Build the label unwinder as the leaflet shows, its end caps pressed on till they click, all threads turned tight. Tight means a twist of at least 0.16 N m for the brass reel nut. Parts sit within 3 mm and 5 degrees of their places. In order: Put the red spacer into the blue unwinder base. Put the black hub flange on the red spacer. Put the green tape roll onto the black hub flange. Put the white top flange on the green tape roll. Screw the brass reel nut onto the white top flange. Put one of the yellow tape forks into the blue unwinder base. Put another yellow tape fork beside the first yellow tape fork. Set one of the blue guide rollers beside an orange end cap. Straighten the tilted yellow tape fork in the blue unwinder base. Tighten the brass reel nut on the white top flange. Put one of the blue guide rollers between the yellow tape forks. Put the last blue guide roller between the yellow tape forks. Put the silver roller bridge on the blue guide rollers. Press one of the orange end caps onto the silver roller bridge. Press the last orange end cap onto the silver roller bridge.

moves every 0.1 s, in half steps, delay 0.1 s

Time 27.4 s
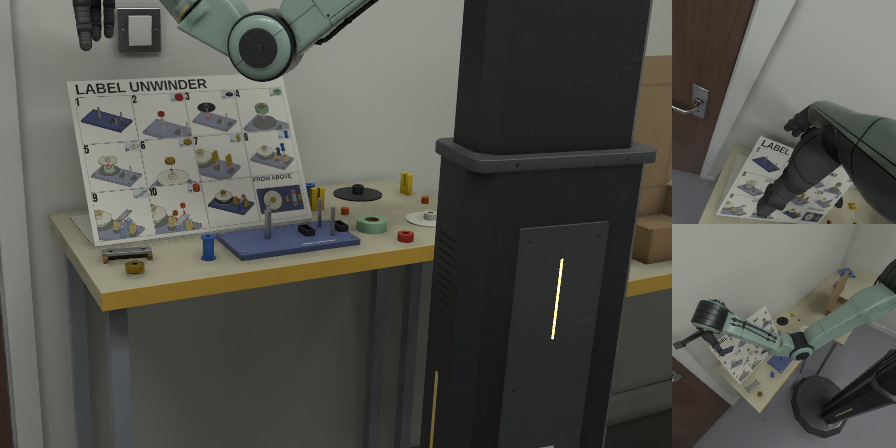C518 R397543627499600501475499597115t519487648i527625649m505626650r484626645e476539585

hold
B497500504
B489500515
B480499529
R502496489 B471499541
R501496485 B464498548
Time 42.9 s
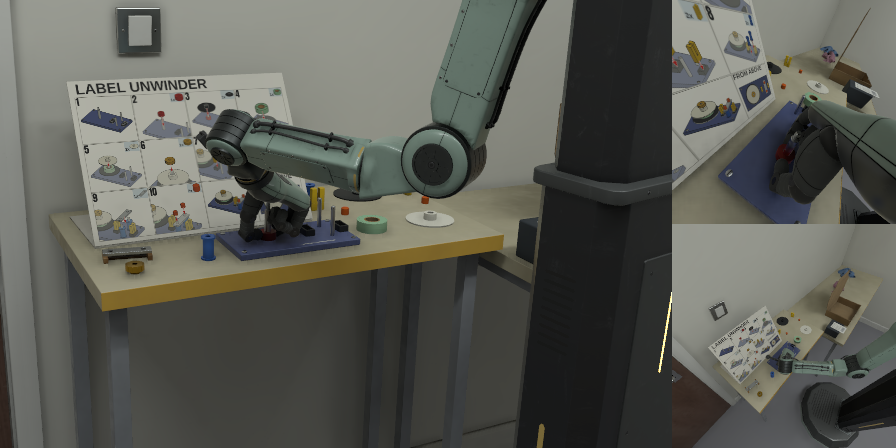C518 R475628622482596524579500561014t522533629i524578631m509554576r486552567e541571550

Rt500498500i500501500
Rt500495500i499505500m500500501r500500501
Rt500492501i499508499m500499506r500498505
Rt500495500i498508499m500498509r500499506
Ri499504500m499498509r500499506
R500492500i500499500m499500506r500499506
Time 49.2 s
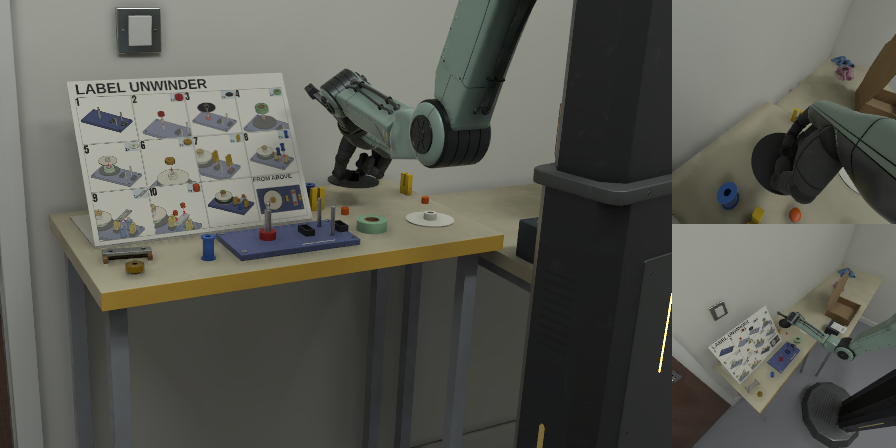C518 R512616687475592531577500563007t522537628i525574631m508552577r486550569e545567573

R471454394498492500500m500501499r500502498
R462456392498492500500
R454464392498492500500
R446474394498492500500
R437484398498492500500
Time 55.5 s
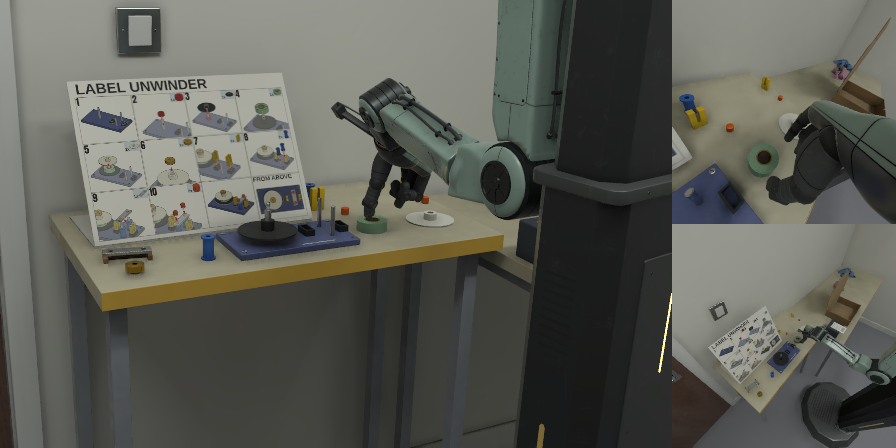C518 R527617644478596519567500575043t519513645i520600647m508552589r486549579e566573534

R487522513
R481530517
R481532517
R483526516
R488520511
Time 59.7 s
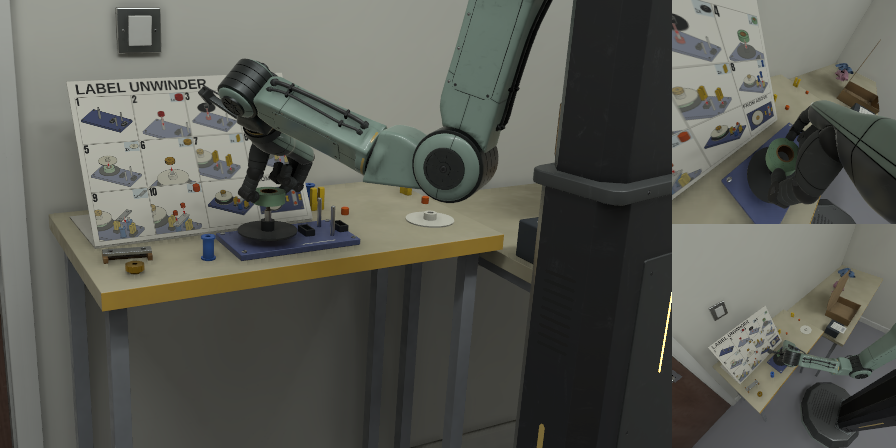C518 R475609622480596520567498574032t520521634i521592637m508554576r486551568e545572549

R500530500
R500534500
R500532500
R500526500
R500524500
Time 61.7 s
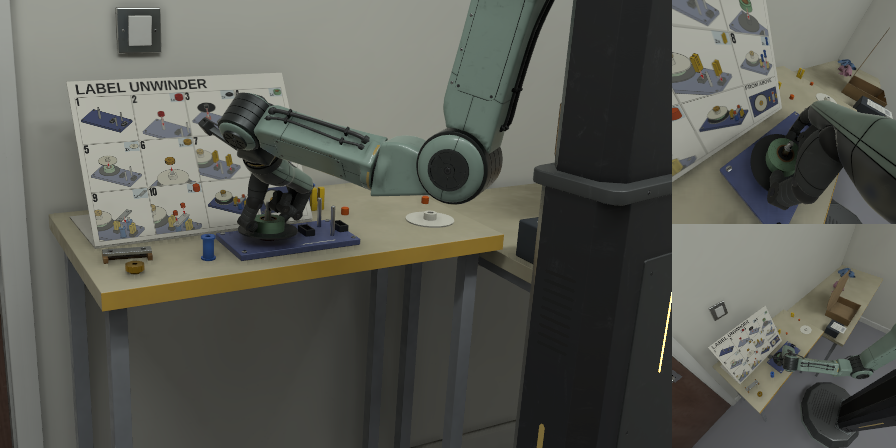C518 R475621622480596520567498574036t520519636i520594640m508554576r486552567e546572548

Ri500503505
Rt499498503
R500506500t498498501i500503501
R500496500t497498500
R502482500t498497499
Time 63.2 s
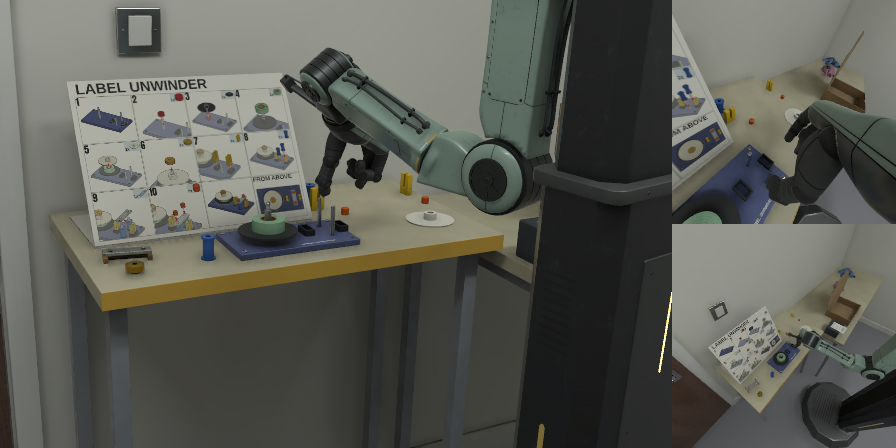C518 R510605633480596521574500567042t520514644i520598645m508552589r486549579e562574541

R592530567502520500500
R593532564502520500500
R593534562502518500500
R590536559502516500500
R584534552501514498500
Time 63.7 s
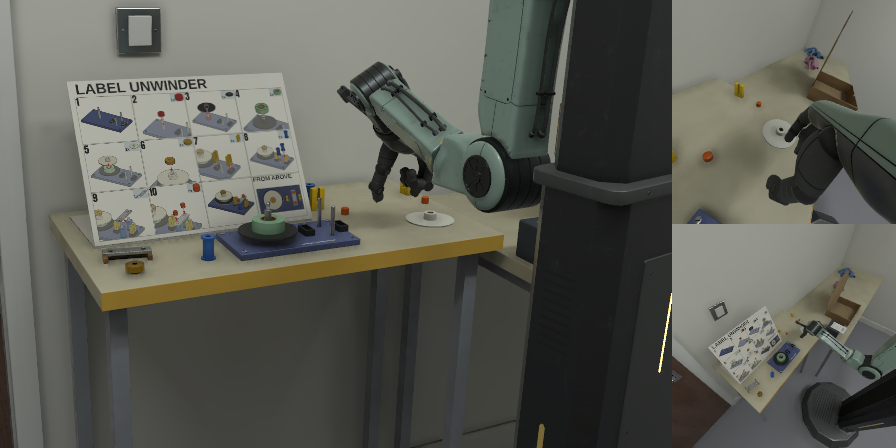C518 R535613651484596524585501553042t520514644i520598645m508552589r486549579e561574542

R576528542501510498500
R559522531
R540516521
R521510511
hold
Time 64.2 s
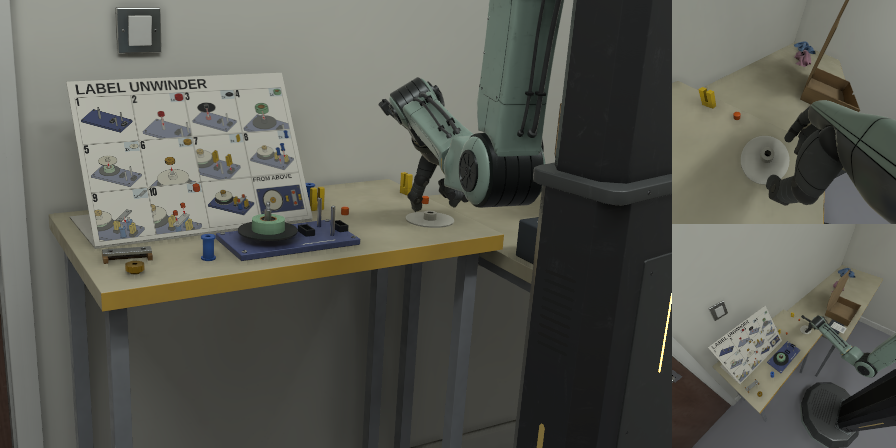C518 R553620661485596525588501548042t520514644i520598645m508552589r486549579e560574546

hold
hold
hold
R497508507500502500500t500503495i500497495
R493518514t501506488i501494489
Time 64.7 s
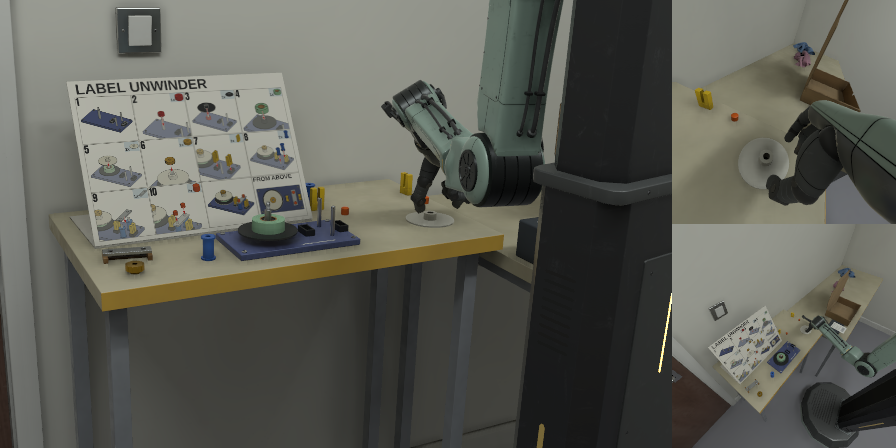C518 R554621661486596525588500547042t520514644i520598645m508552589r486549579e560574546

R492522516t502509486i502492487
R491522514t502509491i502491492
R491520514t500502501i500498500
R493520514t500498500i500501499
R495520512t500500498i500499499
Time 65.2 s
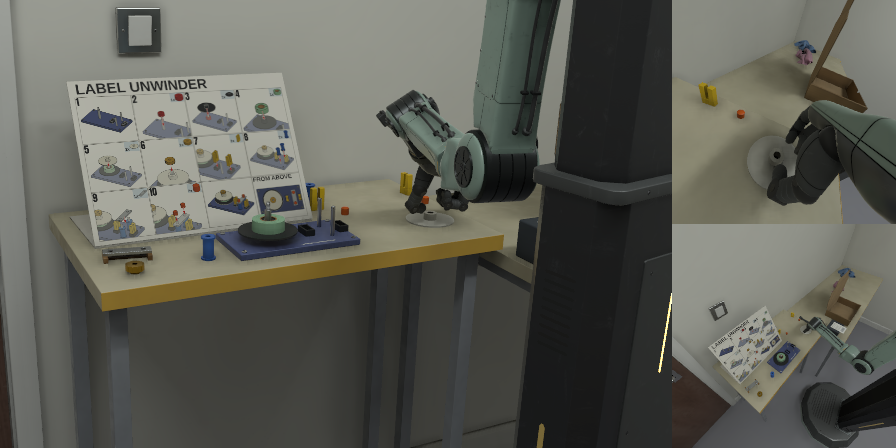C518 R552626665486596526589500546025t522525631i522587632m508552589r486549579e559573550

R495516512t501502497
R496508507502500500500t501503498i501497499
Ri500498499
Rt501505499i501495498m500500498r500500498
Rt500501500i500500501m500500501r500500501
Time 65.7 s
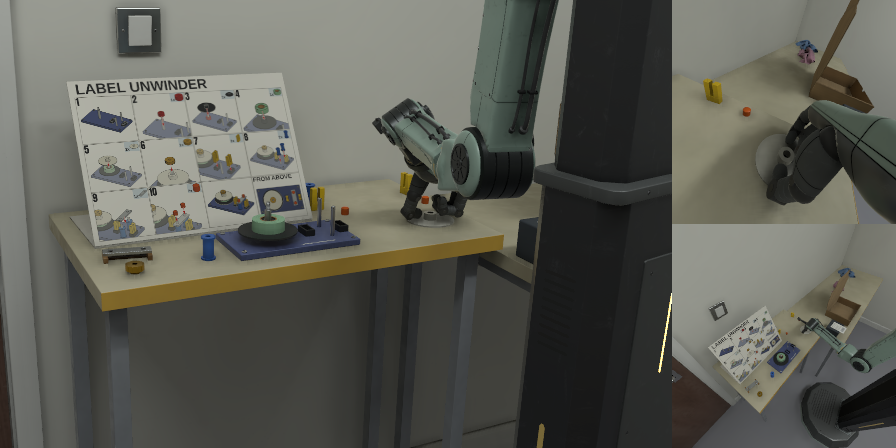C518 R551630668486596526589500547023t522526628i522585630m508552589r486549579e558573552

Rt500501500i500499500m500500501r500500501
R500502500i500500501
Rt500503500i501495500
Rt500504500
Rt500504500i501495500
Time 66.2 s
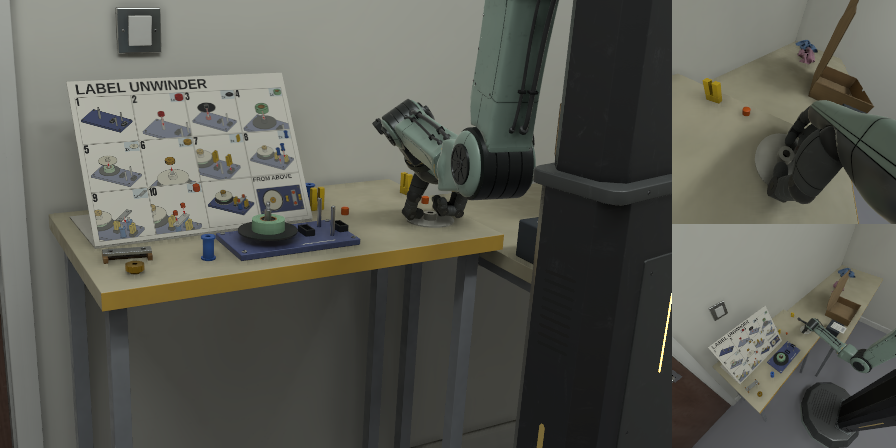C518 R551630668486596526589500547019t523529628i523582630m508552589r486549580e558573552

Rt500503500i500495500
Rt500502500i500495500
Rt499503500i500495500
Rt500501499i501498499
Rt500506497i501493496m500500497r500500497
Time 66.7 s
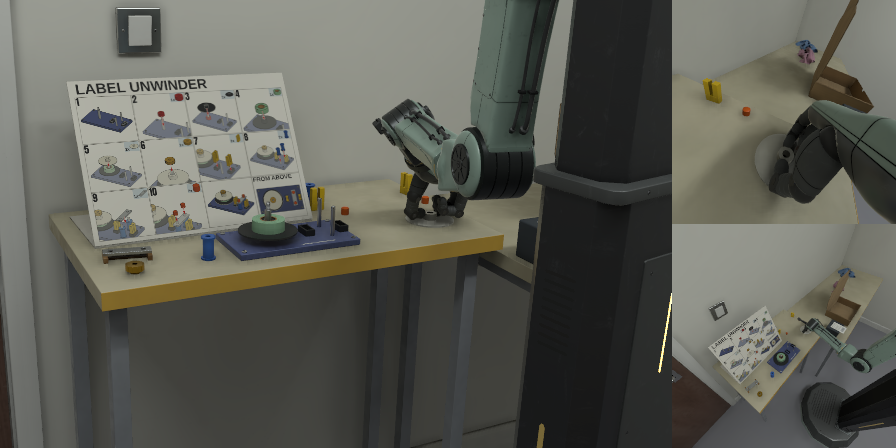C518 R551630668486596526589500547011t522534629i524575631m508552589r486549580e558573552

Rt501512495i502489494m500499496
Rt501512495i502488494m500500496r500500496
R500498500t502514495i503485494m500500496r500500497
R498488499i503485493m500500496r500500497
R493480496m500500496r500500497
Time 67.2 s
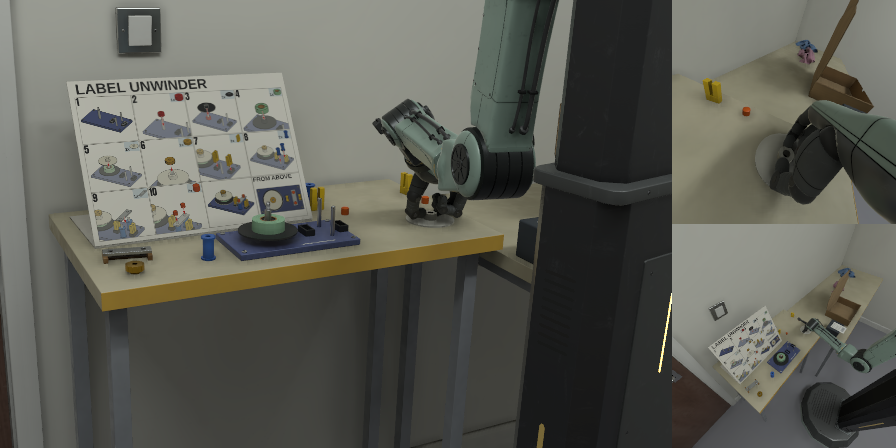C518 R551630668486596526589500547008t523535628i524575631m508552584r486549575e558573552

R478478485500498500500t501514494m500500496r500501497
R457478473500494500500m500500496r500501497
R437474461500490500500
R423468452500488500500m500501498r500501497
R415462446498484500500
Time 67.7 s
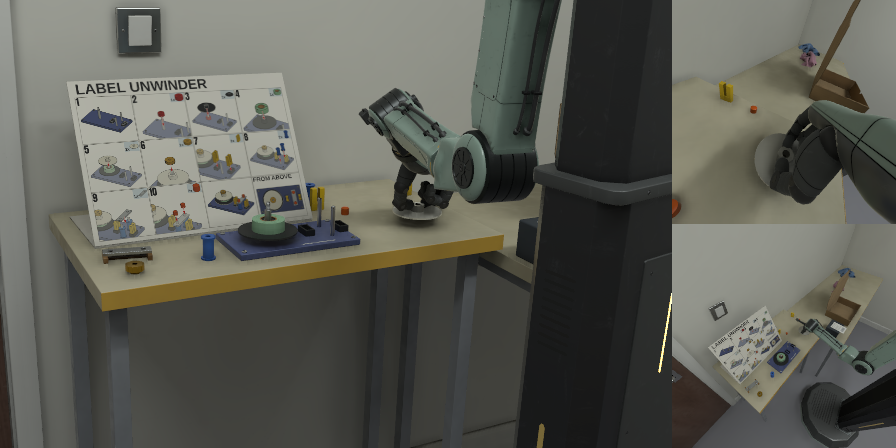C518 R542624662486596526587499550008t523535629i524574631m508552578r486550571e558573549

R411458445498478500500m500501498r500501498
R411456445498476500500
R411452445499476502500
R409452445499474502500
R407456446498474500500
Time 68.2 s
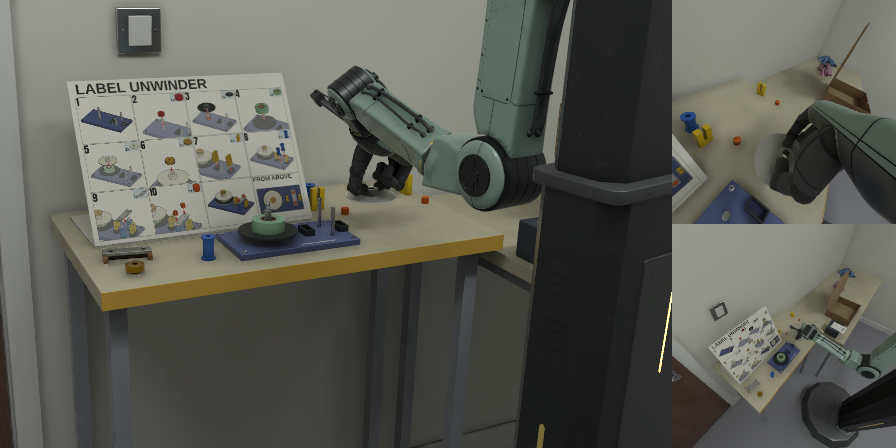C518 R518612647482596523576499565009t523535629i524574631m508553576r486551568e560574543

R405466446498476500500
R403478447499476502500
R401492447499478502500
R402504449499482502500
R413512455496486501500
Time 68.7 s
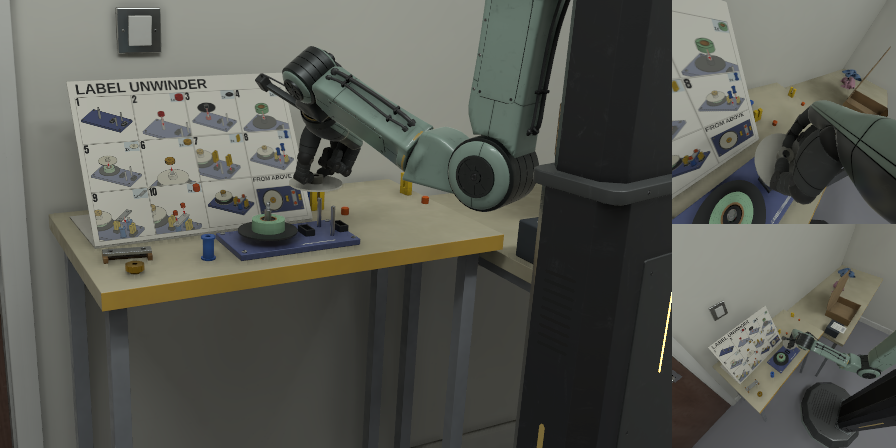C518 R492604632477596519560499580009t523535629i524574631m508553576r486551568e557573544

R430514463496490501500
R450514473499494502500
R467512483
R484506492
hold
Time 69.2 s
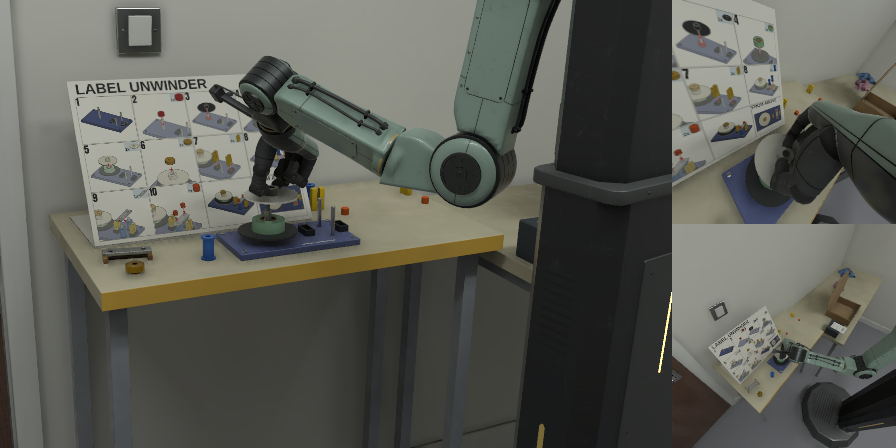C518 R475608623476596516554499584009t523535629i524574631m508553576r486551568e550573546

hold
hold
hold
R500502500498498499500
R500506500494498499500
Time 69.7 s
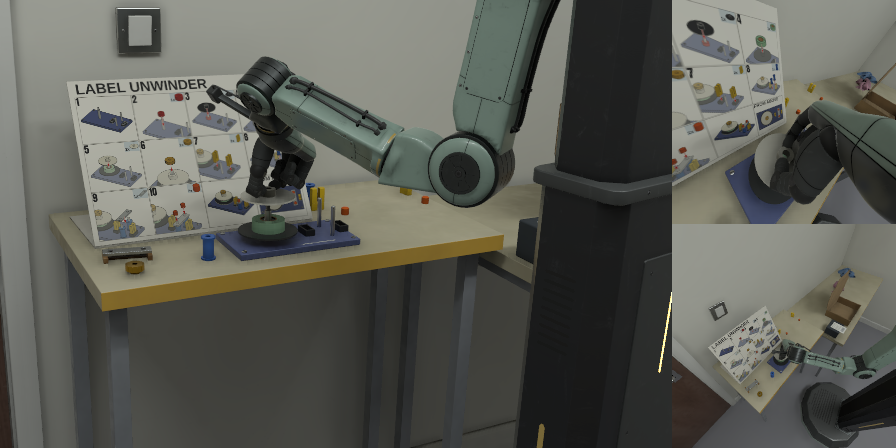C518 R474608622475596515553500585009t523535629i524574631m508553576r486551568e550573547

R500510500496500499500
R500512500
R500514500
R500518500
R500524500
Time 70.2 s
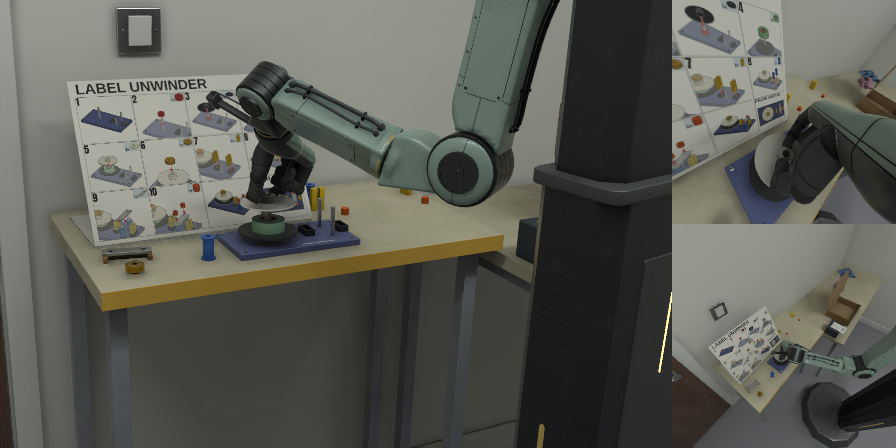C518 R474611622476596513553502585009t523535629i524574631m508553576r486551568e550573547

R500528500
R500526500
R500520500
R502510500t503514494m500501500r500501499
hold
